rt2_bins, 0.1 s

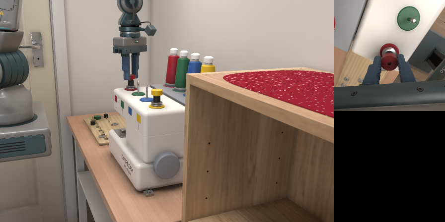R 429 -81 971, 0 0 -100, -84 -54 0, 29. Camera 114 -1116 1160, 38 88 -27, 92 -39 2

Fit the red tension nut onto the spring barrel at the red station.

0 128 128 128 128 128 89 254
